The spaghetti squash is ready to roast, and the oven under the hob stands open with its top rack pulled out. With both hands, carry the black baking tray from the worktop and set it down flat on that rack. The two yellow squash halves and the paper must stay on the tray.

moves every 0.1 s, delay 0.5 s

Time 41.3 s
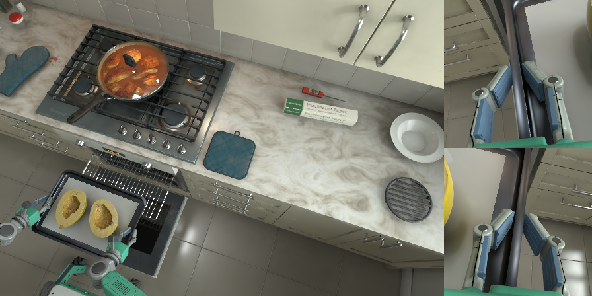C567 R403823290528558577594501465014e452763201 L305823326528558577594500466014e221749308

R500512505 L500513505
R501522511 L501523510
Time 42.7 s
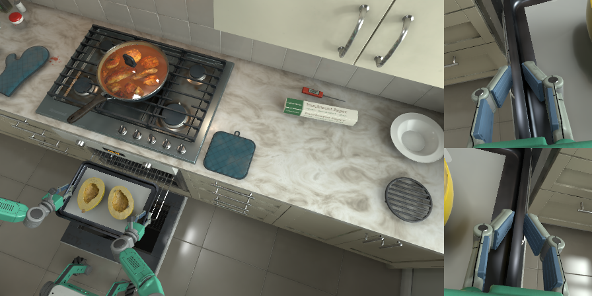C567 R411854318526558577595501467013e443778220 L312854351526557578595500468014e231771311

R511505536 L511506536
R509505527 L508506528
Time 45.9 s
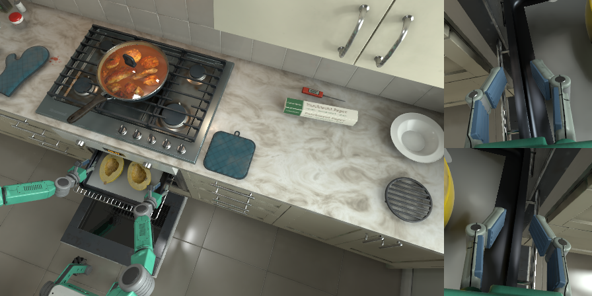C567 R422869352526557578595501467032e422790240 L324869385526557578595500468032e250787307

R486467459 L486466459
R486469456500500500540 L485469456500500500540
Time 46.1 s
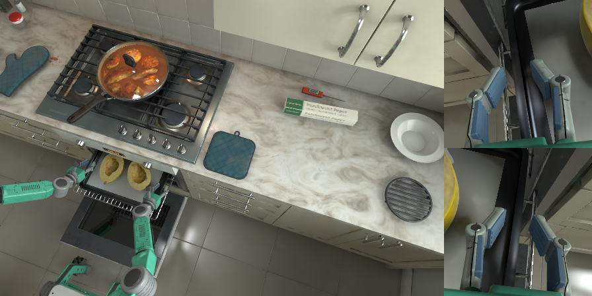C567 R421864349526557578594501467032e426786238 L323864383526557578595500468032e247783309

R485471454499500500540 L485472455500500500538
R485474455499500500540 L485474455499499500532
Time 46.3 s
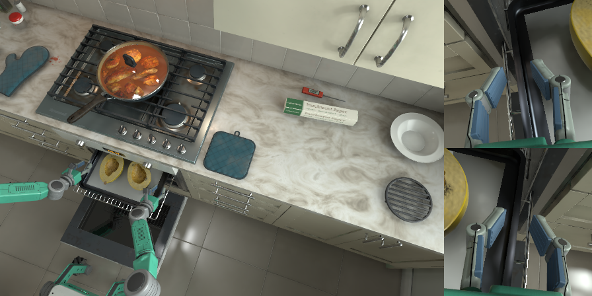C567 R419857343527557578595501467032e432780234 L321857377526557578595500468032e241776310

R485477458500500500536 L485477457
R487482463 L487481463
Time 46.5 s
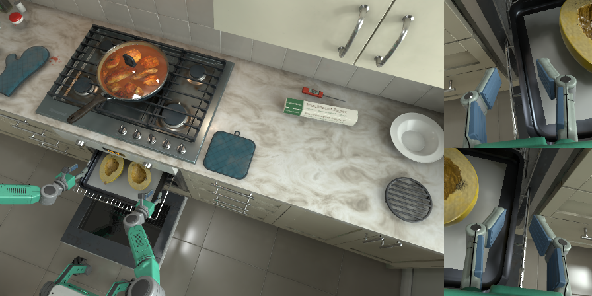C567 R416850335526557578594501467041e437775228 L318850368526557578595500468068e235770311

R490486472 L490487472e496488498
R494492482 L494492483e499493499
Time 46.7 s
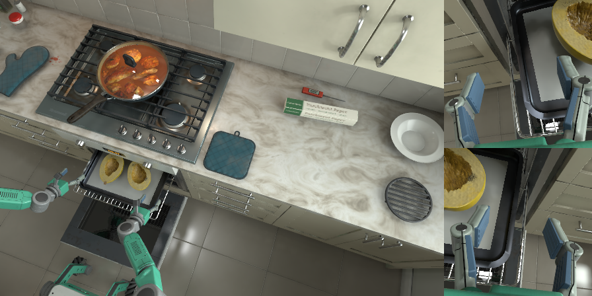C567 R413844325526557578595501467081e442771222 L315844358527557578595500468101e230765311

R497496492 L497496492
hold
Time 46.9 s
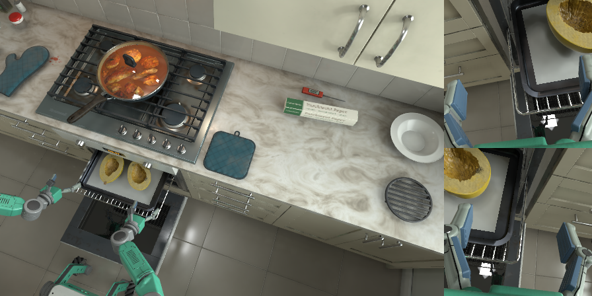C567 R410839316526557578595501468115e445768217 L311839349526557578595499468115e226761310

hold
hold
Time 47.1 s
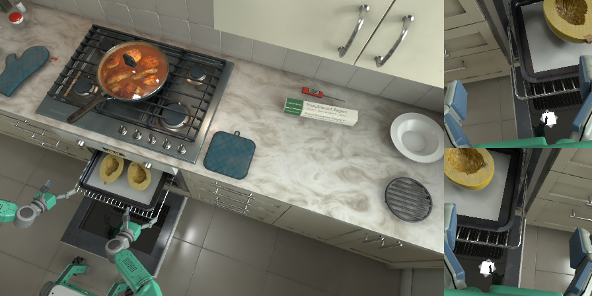C567 R408836310526557578595501467116e447767213 L309836343526557578595499468115e225758310

hold
L499499499
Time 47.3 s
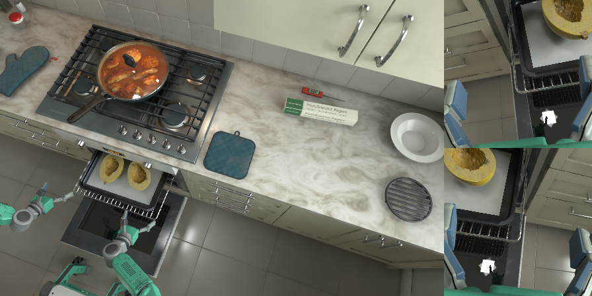C567 R407835308526557578595501467116e448767212 L309835341526557578595500469115e224758310

R499498500
hold
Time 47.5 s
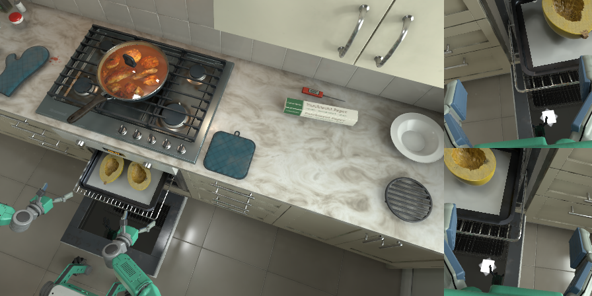C567 R407835308526557578595501467116e447767212 L309835341526558578595500469115e224758310

hold
hold
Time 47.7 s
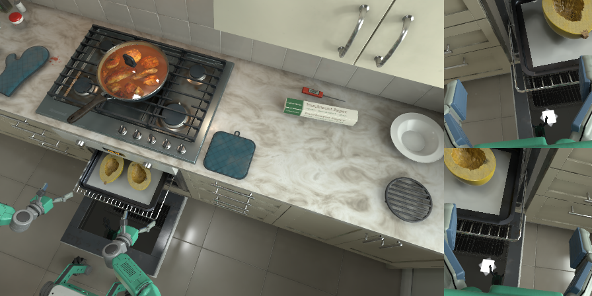C567 R407835308526557578595501467116e447767212 L309835341526558578595500469116e224758310

hold
hold
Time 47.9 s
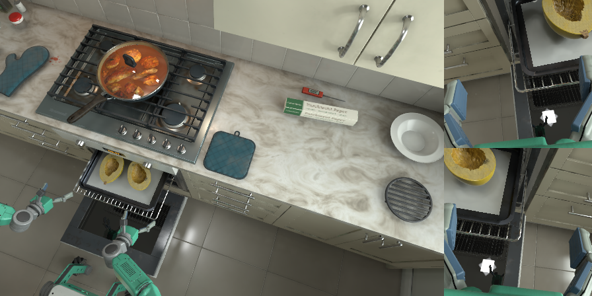C567 R407836308526557578595501467116e447767213 L309836341526558578595500469116e224758310

hold
hold
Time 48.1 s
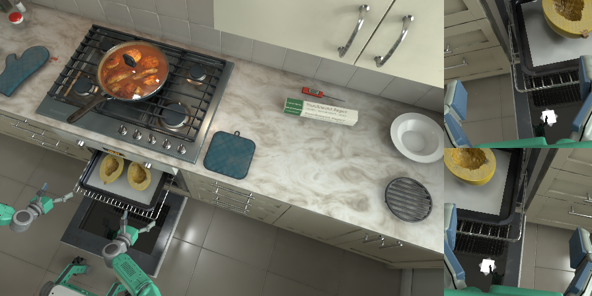C567 R407835308526557578595501467116e447767213 L309836341526558578595500469116e224758310

hold
hold
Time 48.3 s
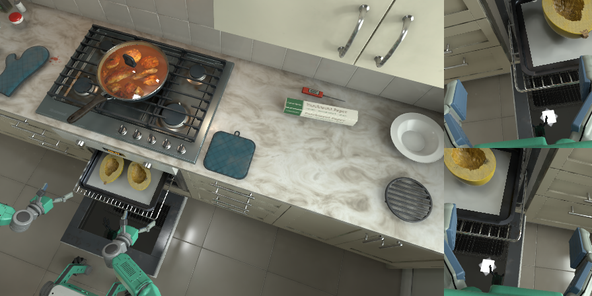C567 R407835308526557578595501467116e447767213 L309836341526558578595500469116e224758310

hold
hold
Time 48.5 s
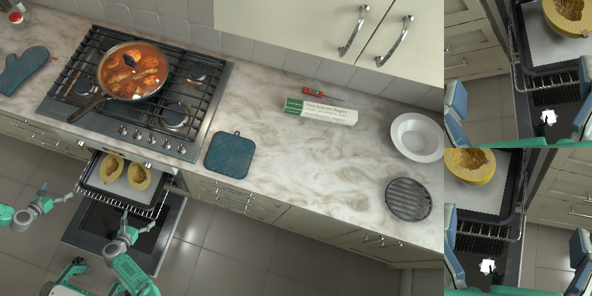C567 R407835308526557578595501467116e447767213 L309836341526558578595500469116e224758310

hold
hold
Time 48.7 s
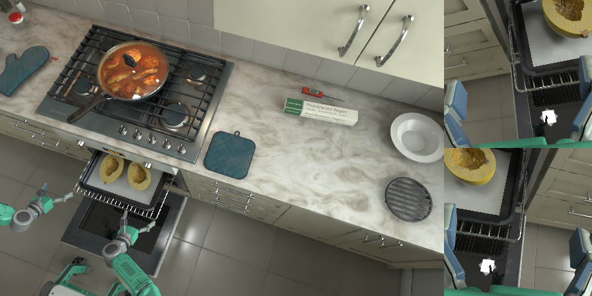C567 R407835308526557578595501467116e447767213 L309836341526558578595500469116e224758310

hold
hold
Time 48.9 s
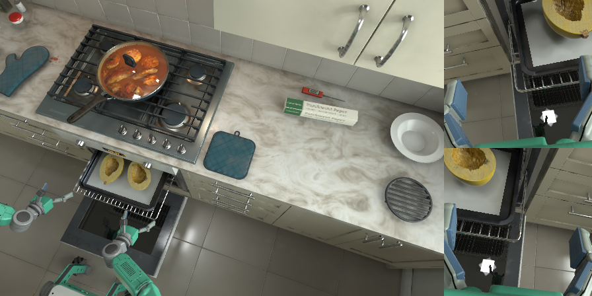C567 R407835308526557578595501467116e447767213 L309836341526558578595500469116e224758310

hold
hold
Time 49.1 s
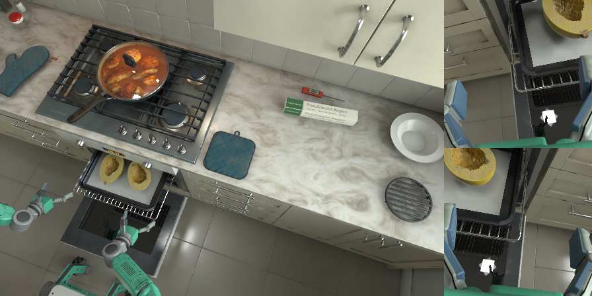C567 R407835308526557578595501467116e447767213 L309836341526558578595500469116e224758310

hold
hold
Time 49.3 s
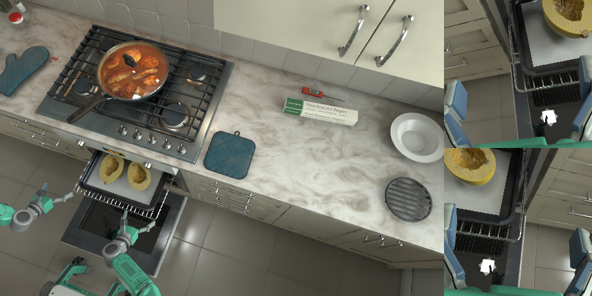C567 R407835308526557578595501467116e447767213 L309836341526558578595500469116e224758310

done
